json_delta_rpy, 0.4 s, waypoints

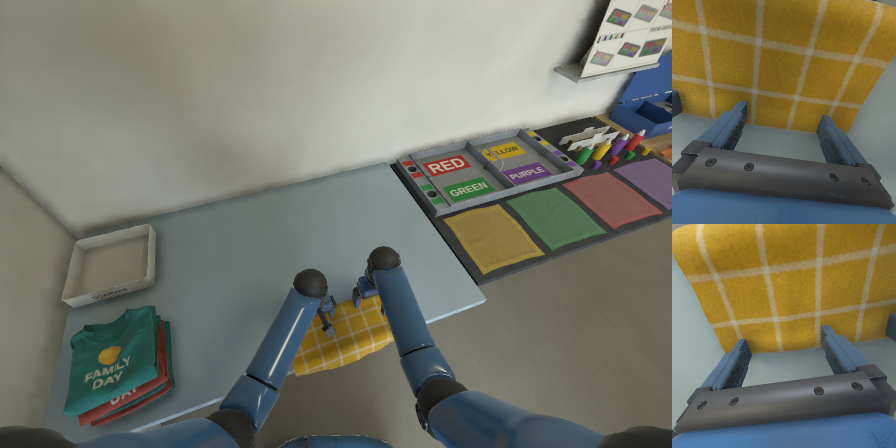R 531 -108 35, 8 3 -100, -35 94 0, 93. L 467 64 35, 8 3 -100, -34 94 0, 94. Base. Head 0 50. Camera 106 0 879, 64 0 -76, 0 -100 0

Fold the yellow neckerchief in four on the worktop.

{"right": {"position": {"x": 20.3, "y": 7.5, "z": -1.3}, "rotation": {"roll": 0.1, "pitch": -0.1, "yaw": 0.0}}, "left": {"position": {"x": 20.5, "y": 7.3, "z": -1.3}}, "base": {"forward": 0.2, "left": 0.2, "turn_left": 0.0}, "head": {"pan": 0.0, "tilt": 0.1}}
